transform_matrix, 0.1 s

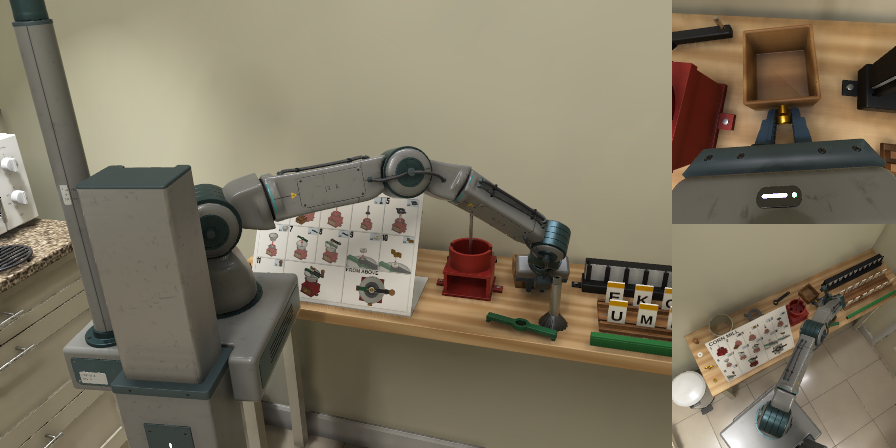R 421 -642 16, 58 0 -81, 0 -100 0, 21. Base. Camera -849 -429 727, 90 19 -39, 18 -98 -6
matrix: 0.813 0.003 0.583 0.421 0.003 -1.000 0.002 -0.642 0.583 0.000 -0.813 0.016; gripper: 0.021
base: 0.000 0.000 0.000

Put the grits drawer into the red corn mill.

matrix: 0.813 0.002 0.583 0.421 0.002 -1.000 0.000 -0.642 0.583 0.001 -0.813 0.019; gripper: 0.000
